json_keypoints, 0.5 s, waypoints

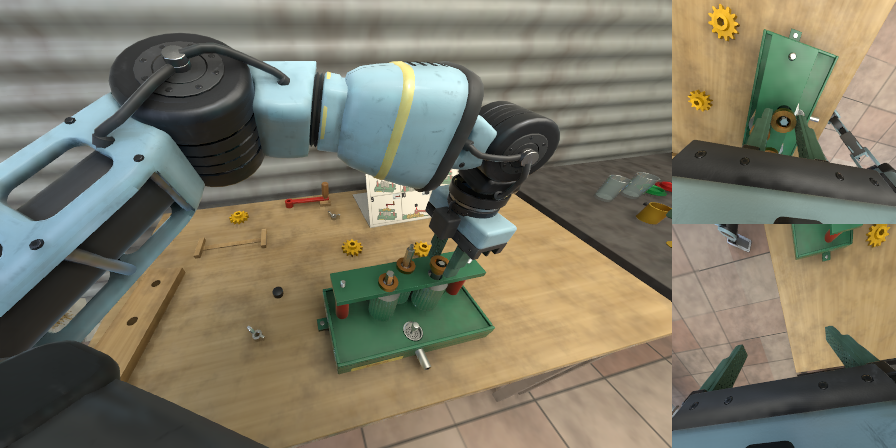R 490 -349 308, -1 -1 -100, 86 51 -1, 110. L 503 -79 171, 0 0 -100, -83 -55 0, 33. Base. Head 17 41. Camera 209 25 474, 72 22 -66, 29 -96 0
{"right": {"points": [491.7, -348.1, 428.0, 434.5, -381.9, 308.8, 546.4, -315.7, 307.3]}, "left": {"points": [502.5, -79.6, 290.7, 480.9, -93.7, 170.5, 525.0, -64.6, 170.8]}, "base": [0.0, 0.0, 0.000], "head": [0.299, 0.719]}

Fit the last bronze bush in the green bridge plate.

{"left": {"points": [501.7, -79.9, 281.3, 493.8, -85.0, 161.2, 510.4, -74.0, 161.3]}, "base": [0.0, 0.1, 0.000]}
